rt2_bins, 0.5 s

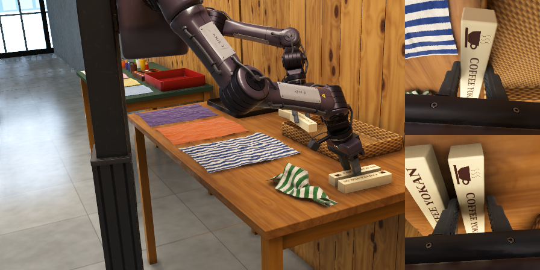R 578 -166 25, 33 7 -94, -19 98 0, 40. L 541 155 106, 3 -34 -94, 100 7 1, 32. Base. Camera -30 -1403 588, 13 94 -30, 99 -16 -6

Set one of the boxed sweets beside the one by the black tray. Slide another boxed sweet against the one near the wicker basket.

0 123 124 152 128 128 128 89 128 128 128 128 128 128 188 128 128 128
